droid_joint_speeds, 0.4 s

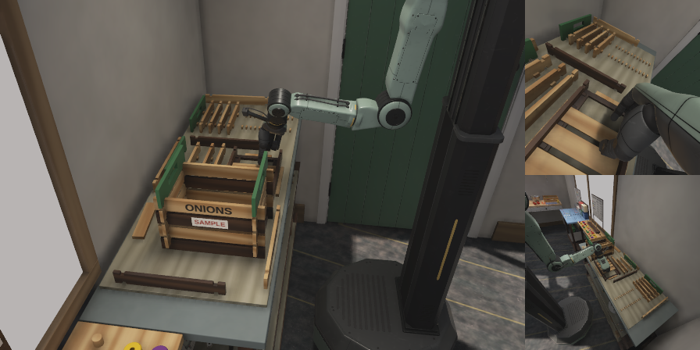R joints -5 -1 100 -24 -92 98, 517 -38 78, 20 23 -95, -1 -97 -24, 27, tips 20 24 149, 20 88 150, 8 52 90, -13 48 79. Torso joints 836. Base. Camera 346 1273 948, 10 -81 -58, -99 -12 -1

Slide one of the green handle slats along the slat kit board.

[-0.02, 0.10, -0.12, -0.03, 0.07, -0.07, 0.83, 0.000, 0.015, 0.000, 0.000, -0.013, 0.000, 0.000, 0.000, 0.000, 0.000, 0.000, 0.000, 0.000, 0.000, 0.000, 0.000]
